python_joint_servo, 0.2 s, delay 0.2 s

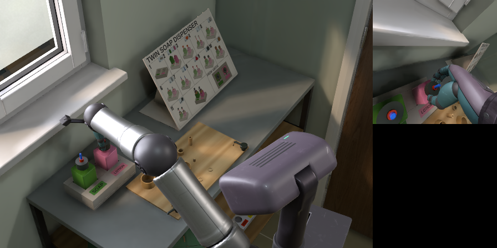R joints 8 46 -22 67 -12 42 50, 661 -288 140, 0 1 -100, 46 -89 -1, 32, tips 14 22 124, 24 69 125, 6 69 124, -10 43 55, -22 42 51. Torso joints 609. Base. Camera -155 716 1354, 34 -66 -67, -89 -45 -1
arm.servo_j([0.136, 0.798, -0.389, 1.174, -0.205, 0.729, 0.874])
arm.gripper.move(0.032)
arm.move_thumb(0.014, 0.022, 0.124)
arm.move_index(0.024, 0.069, 0.125)
arm.move_middle(0.006, 0.069, 0.124)
arm.move_ring(-0.010, 0.043, 0.055)
arm.move_little(-0.022, 0.042, 0.051)
torso.move(0.609)
base.move(0.000, 0.000, 0.000)

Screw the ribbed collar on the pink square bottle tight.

arm.servo_j([0.044, 0.914, -0.529, 1.024, -0.192, 0.986, 1.211])
arm.gripper.move(0.017)
arm.move_thumb(0.017, 0.039, 0.120)
arm.move_index(0.022, 0.061, 0.123)
arm.move_middle(0.006, 0.061, 0.122)
arm.move_ring(-0.010, 0.043, 0.056)
arm.move_little(-0.021, 0.041, 0.051)
